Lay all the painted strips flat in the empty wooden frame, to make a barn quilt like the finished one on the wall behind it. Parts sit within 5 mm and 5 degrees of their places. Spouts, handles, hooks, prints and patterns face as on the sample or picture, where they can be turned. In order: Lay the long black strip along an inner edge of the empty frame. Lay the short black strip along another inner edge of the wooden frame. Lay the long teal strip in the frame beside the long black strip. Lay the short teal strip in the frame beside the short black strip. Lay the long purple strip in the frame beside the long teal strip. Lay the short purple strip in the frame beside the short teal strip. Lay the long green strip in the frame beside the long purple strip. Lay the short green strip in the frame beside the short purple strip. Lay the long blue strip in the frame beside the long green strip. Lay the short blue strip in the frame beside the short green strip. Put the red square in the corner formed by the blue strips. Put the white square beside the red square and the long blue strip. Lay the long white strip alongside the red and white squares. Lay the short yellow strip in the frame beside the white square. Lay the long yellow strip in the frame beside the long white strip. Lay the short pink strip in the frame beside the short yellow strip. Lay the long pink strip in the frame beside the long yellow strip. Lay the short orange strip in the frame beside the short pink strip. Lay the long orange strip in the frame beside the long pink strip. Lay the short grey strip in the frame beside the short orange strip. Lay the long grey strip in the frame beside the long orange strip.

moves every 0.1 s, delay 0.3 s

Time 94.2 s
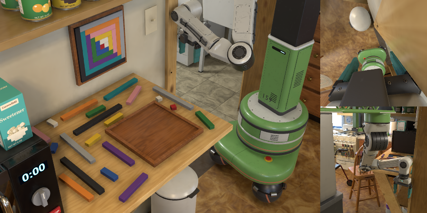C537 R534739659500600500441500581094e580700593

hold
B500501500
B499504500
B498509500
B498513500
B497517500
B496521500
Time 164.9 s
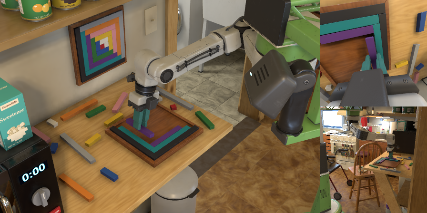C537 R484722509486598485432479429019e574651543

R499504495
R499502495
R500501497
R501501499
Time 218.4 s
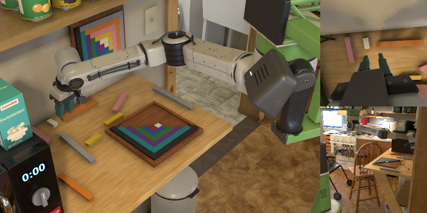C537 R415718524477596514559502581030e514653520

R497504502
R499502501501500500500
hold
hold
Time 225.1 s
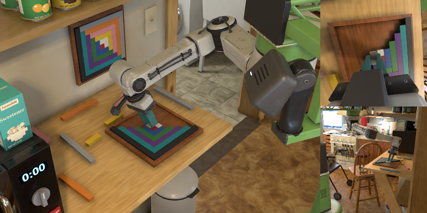C537 R494727521536593509571479432019e552649540

hold
R500498500
R498491499499500501500
R493484498499500502500
R479484493498499505500
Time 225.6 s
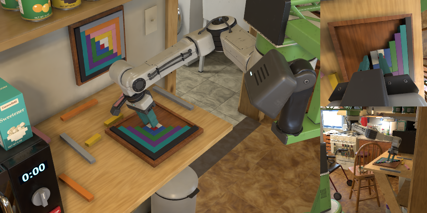C537 R494727521536593509571479432031e552649540

R464487487498498508500
R450493483497497510500e473503492
R442497480497497512500e467504489
R437500478496497513500e464507486
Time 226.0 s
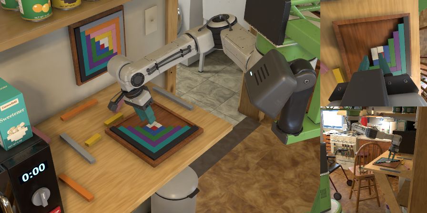C537 R490722520532594507572481433031e551647540

R438501478496497513500e467510485
R446502481497497512500e473510486
R456503484498498510500e477509487
R468505489499498508500e484508490
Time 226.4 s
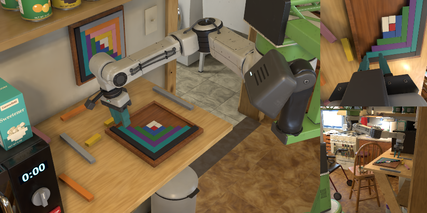C537 R463720510514599503577491437031e534650534

R479507493499499505500e490507493
R490506497499500503500
hold
R500501500
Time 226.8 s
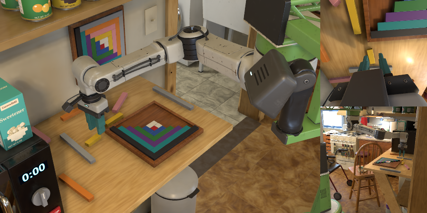C537 R446722504502600500580499440031e526653529

hold
hold
R500500500
hold
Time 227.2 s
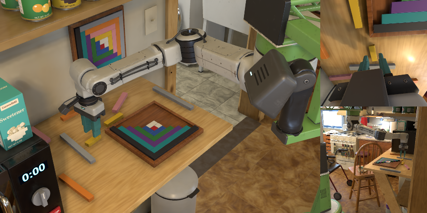C537 R444723503500600500580500440031e526654529

hold
R500507500
R500514500
R500515500
R500512500
R500508500
R500505500
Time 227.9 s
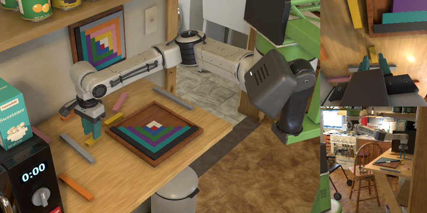C537 R444727503500600500580500440031e526657528

hold
hold
hold
R500499500500500500470
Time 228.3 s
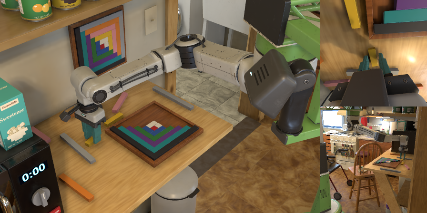C537 R444730503500600500580500440031e526659528

hold
hold
hold
hold
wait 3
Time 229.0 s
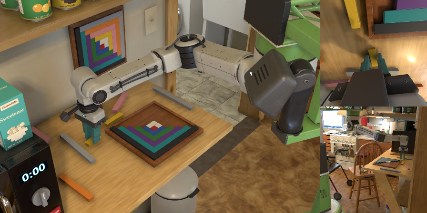C537 R444730503500600500580500440020e526659528

R501495500
R501485500
R505476502500495501500
R513471504499485502500
R526474509498476502500e529484518
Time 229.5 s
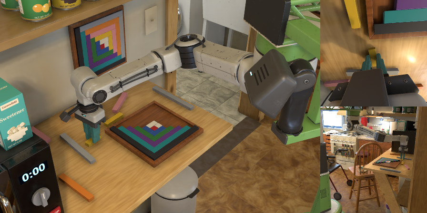C537 R445729503500600500580500440019e526657528

R540480514497469503500e546486523
R550489517497466504500e558493523
R553494519498465505500e562498519
R553498519498465505500e562498514
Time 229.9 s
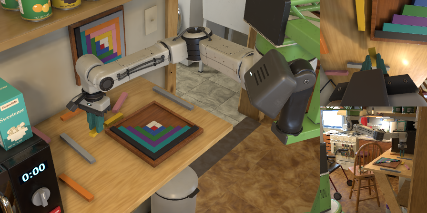C537 R452718506497600498592502462019e538651535

R554500519499465505500e563499509
R554501518499465506500e566497505
R554502518500465507500
R549504517500468506500
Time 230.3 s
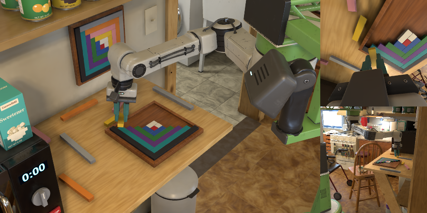C537 R474715514492599492599509512019e565651542

R541506515501473505500
R531508511501479504500
R520509508500485504500
R511508504500491502500
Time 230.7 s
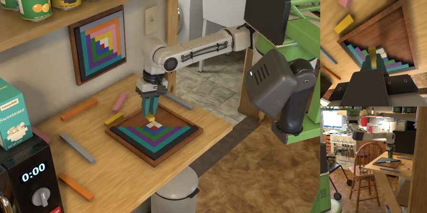C537 R495717522487598487581518556019e590651541

R505505502
R501502500
R500501500500500500500
hold
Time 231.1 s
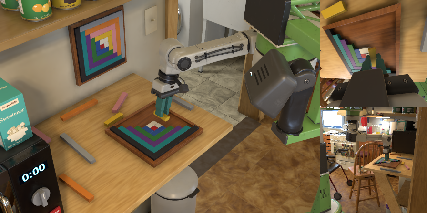C537 R503720525486598485568521570019e597652539

hold
hold
R501507499
R502513498
R501514497
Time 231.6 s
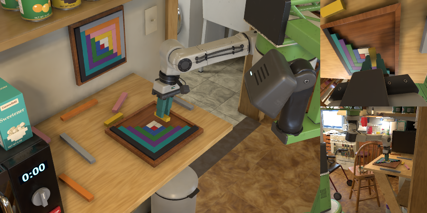C537 R503721525486598485568521570019e597652539

R500510497
R500507496
R499504495
R499502496
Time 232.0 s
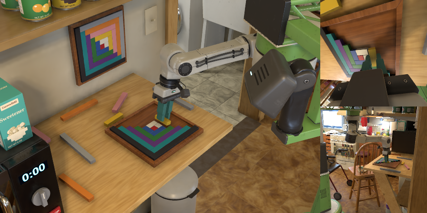C537 R504725524486598485568521570019e597656539

R500501497
R501501499
R501501501
hold
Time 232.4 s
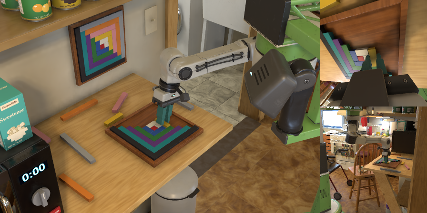C537 R503727523486598485568521570019e597657538

hold
hold
R501501501500500500511
hold
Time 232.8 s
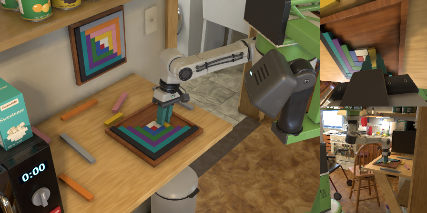C537 R504727523486598485568521570019e597657538

hold
R500500500
hold
hold
R500496500
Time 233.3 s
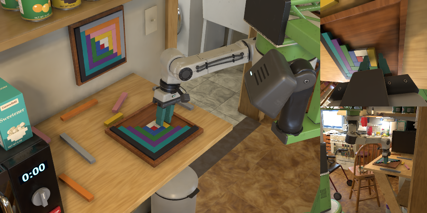C537 R504728523486598485568521570030e597657538

R499489500500502500500
R494485501500507498500
R488485503500514496500
R480489505499521495500
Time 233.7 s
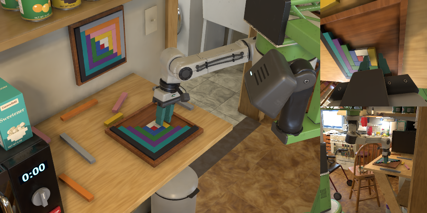C537 R504726523486598485568521570030e597657538

R473492506499527494500
R469495506499530494500e463498506
R468497506500530494500e462497505
R468498507501530494500e462499503
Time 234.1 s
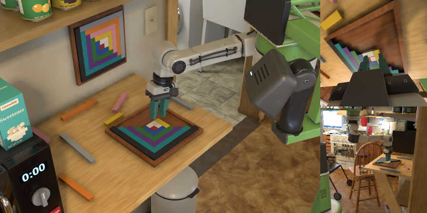C537 R497721524488598487584517552030e591655540

R468499506501531495500e463500501
R468500506501531495500
R468500507501531496500
R468501507502531496500
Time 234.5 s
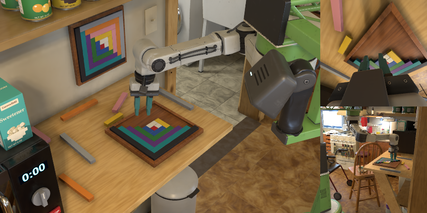C537 R482720527493599492600507504030e571654542

R468501507502530496500
R471501506502528497500e467498494
R475503505502524498500
R482504504502519498500
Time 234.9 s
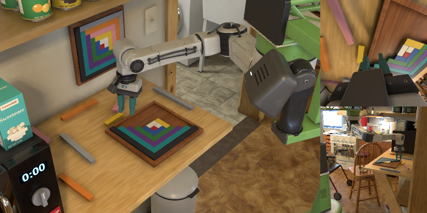C537 R468720530497600497592501461030e555655540

R487505503502513499500
R493504502501508499500
R497503501
R499502500
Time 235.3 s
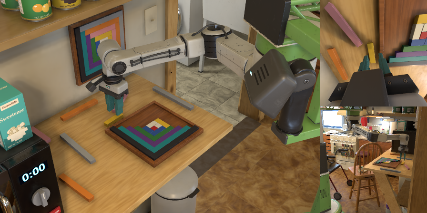C537 R460722531500600500577500436030e546655537

hold
hold
hold
R500507499
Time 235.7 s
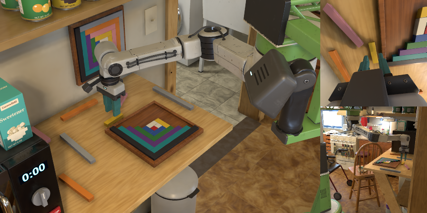C537 R459723532500600500575500434030e544656537

R501514499500499501500
R501516500
R500512500
R500508500
R500505500
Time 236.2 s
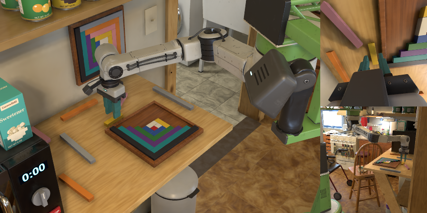C537 R459727531500600500575500434030e545659536

hold
hold
hold
R500499500500500500470
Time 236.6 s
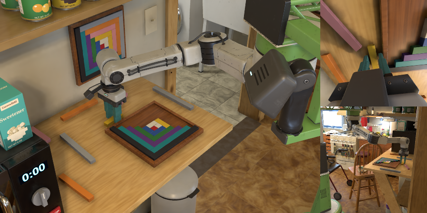C537 R459730532500600500575500434030e545661536

hold
hold
hold
hold
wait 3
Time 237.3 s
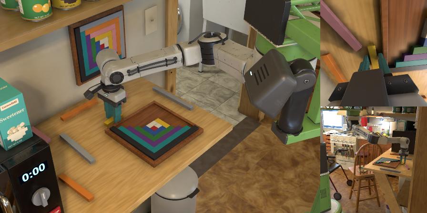C537 R459730532500600500576500434021e545661536

R500495499
R501487499
R507478499499500498500
R517473498497501496500
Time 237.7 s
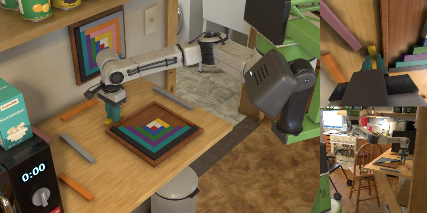C537 R459729531500600500576500434019e545660536

R532476494495502494500e522485509
R548484492493502493500
R554494491493502493500
R549500491494502493500
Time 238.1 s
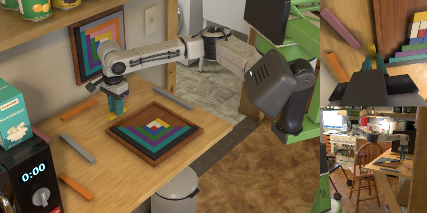C537 R466720530504600496574495433019e550655539

R538503493495502494500
R526506495496502496500e517502501
R515506497498501497500
R507504498
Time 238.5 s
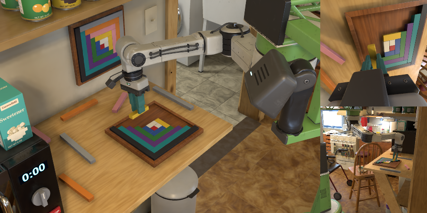C537 R486718527513598488572482432019e564656541

R503503500
R501501500
R500500500
hold
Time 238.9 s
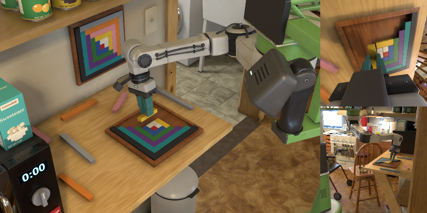C537 R490720526515598486570479432019e567656541

hold
R500507499
R500513498
R500514498
R500510498500500501500
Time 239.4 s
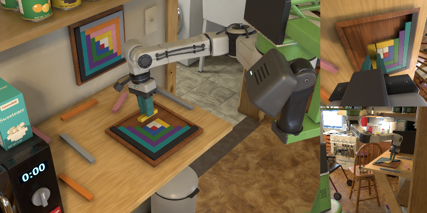C537 R490721526515598486570479432019e567657541

R501507496
R501504495
R501502495
hold
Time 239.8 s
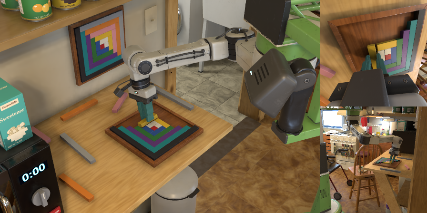C537 R490726525515598486571479432019e567660541

R500501500
R499501501
hold
hold
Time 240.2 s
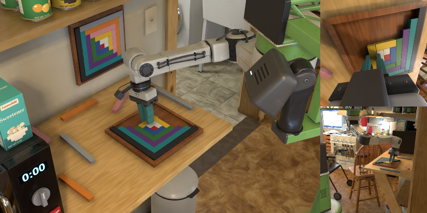C537 R490727524515598486571480432019e567661540

hold
R500500500500500500511
hold
hold
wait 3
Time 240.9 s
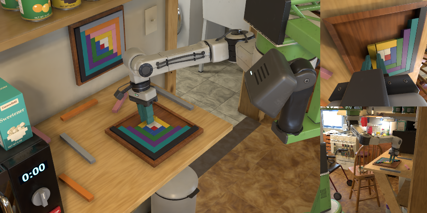C537 R490727524515598486571479432019e567661540

R499495500500499500500
R498486500500497501500
R489480498500492502500
R476480495501485504500
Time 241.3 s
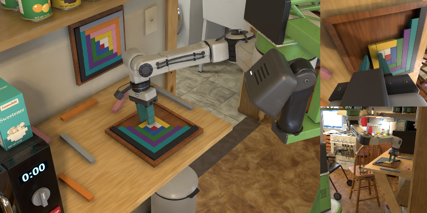C537 R490727524515598486571479432030e567661540

R459484491501477507500
R446488489501471508500e456492494
R439493488502469508500e449491490
R437496487503468508500e447492486
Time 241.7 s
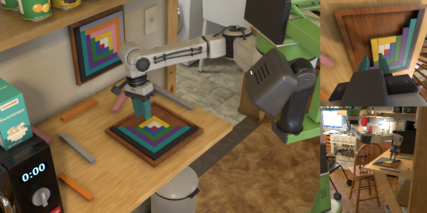C537 R483720523513599489582483445030e559657540

R437498486504467508500e447494482
R437498487505467508500e449494479
R437500487505467507500e450494475
R437501487506468506500e449496470
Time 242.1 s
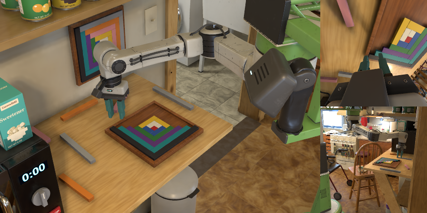C537 R458717517505600495599494487030e537653534

R436503486507468505500e451495465
R437503487507467505500e452496461
R442504488507469504500e456498458
R451507490507474503500e462502458
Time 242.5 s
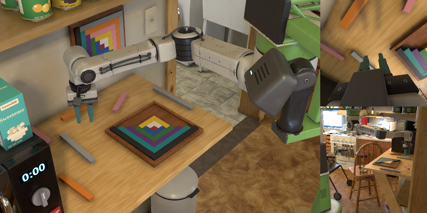C537 R431717511497600503594502534030e515651521

R463509493506480503500e473503466
R475510497505487502500
R486508500503492501500
R494506501
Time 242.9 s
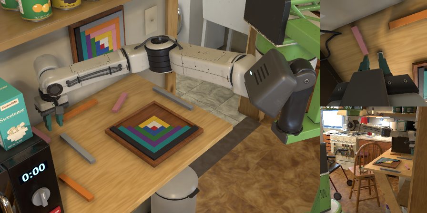C537 R408719506489599509572501569030e499651504

R499503502
hold
hold
hold
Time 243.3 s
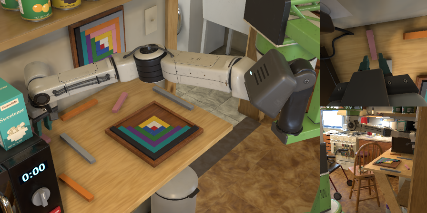C537 R403722506487599511565500576030e496652499

hold
R499508500
R498515501500499501500
R498516501
R499511502
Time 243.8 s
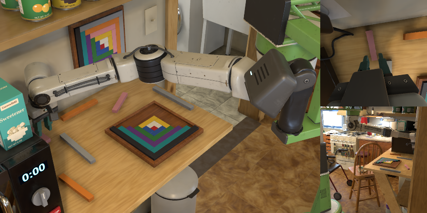C537 R403724506487599511565500576030e495653498

R499507501
R499505501
hold
hold
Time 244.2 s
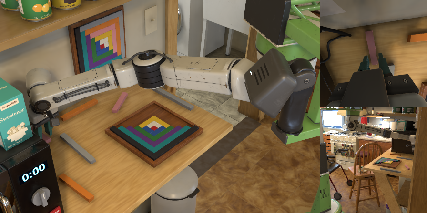C537 R402729506486598511564500577030e495656496

hold
R500499500500500500470
hold
hold
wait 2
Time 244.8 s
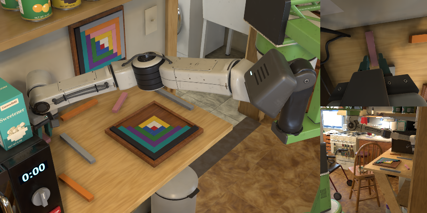C537 R402730506486598511564500577029e495657496

hold
R501495499
R503486498
R508476499
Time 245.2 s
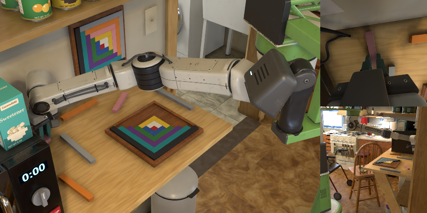C537 R402730506486598511564500577019e495657496

R517469499499500501500
R530470502497501502500e532485546
R543477506497501502500
R553486509497501502500
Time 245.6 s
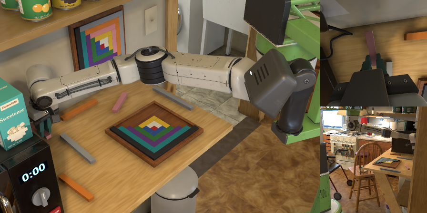C537 R405721506486598511564501577019e499653504

R559492510496501502500e557502546
R562495511496501502500e561502541
R564497512497501502500e563503535
R564498511497501502500e566506529
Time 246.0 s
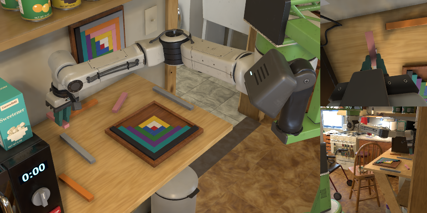C537 R422714508482598508565506576019e514651520

R564499511496501502500e567507523
R564500511496501502500e567507517
R564502511496501502500e570506512
R564502510496501502500
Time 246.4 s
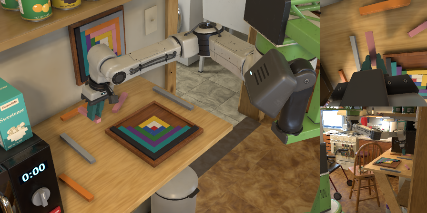C537 R452713514478597503566513574019e547653538

R564503510496501502500
R564504510497501502500
R564505510497501502500e573503488
R561506509497501502500
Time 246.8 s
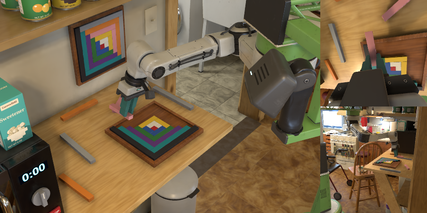C537 R475713518475597499566518573019e570655542

R552507508497501502500
R540510506497501501500
R526512504
R515511502499500500500
